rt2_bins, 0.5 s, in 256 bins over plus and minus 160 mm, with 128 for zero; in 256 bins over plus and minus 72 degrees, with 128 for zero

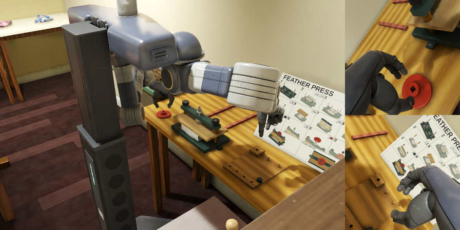R 375 -297 202, 0 0 -100, 91 42 0, 37, tips 15 21 125, 24 72 125, 7 73 125, -10 40 66, -21 39 60. L 326 298 60, 0 0 -100, -87 49 0, 44, tips 15 -17 124, 24 -76 125, 6 -77 125, -10 -41 66, -21 -39 59. Base. Camera -395 -868 807, 48 72 -51, 82 -57 -3

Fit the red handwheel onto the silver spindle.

0 128 128 128 128 128 128 156 128 128 128 128 128 128 128 128 128 128 128 128 128 128 128 127 129 111 128 128 127 167 128 124 128 128 133 128 129 134 128 128 128 128 128 128 128 128 128 128
